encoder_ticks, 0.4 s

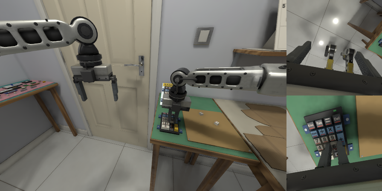R joints 108 32 -109 92 -75 81 70, 477 -140 34, 0 0 -100, -24 -97 0, 15. L joints 122 37 -101 91 115 -97 54, 447 164 172, 0 0 -100, 0 -100 0, 110. Torso joints 260. Base. Camera 131 0 354, 88 0 -48, 0 -100 0
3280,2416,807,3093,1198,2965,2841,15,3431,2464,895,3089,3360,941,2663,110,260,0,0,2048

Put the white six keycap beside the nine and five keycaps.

3276,2416,805,3093,1195,2962,2841,0,3431,2464,895,3089,3360,941,2663,110,260,0,0,2048
